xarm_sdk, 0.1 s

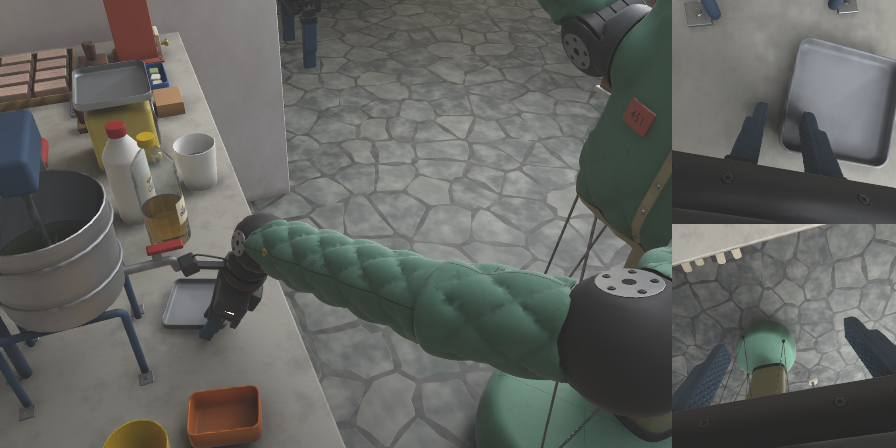R 666 -321 1212, 0 0 -100, 0 -100 0, 110. L 914 -77 869, 46 -19 -87, -35 -94 1, 32. Camera 925 572 1593, -26 -72 -64, -94 34 -1
right.set_servo_cartesian([666.4, -320.7, 1211.7, -180.0, -0.1, -0.1])
right.set_gripper_position(850)
left.set_servo_cartesian([913.7, -77.1, 868.5, 179.2, -30.0, -20.3])
left.set_gripper_position(246)

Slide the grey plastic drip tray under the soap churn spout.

right.set_servo_cartesian([667.3, -320.8, 1211.2, -180.0, 0.1, -0.1])
left.set_servo_cartesian([913.1, -76.5, 860.4, 179.9, -29.3, -20.7])
left.set_gripper_position(247)
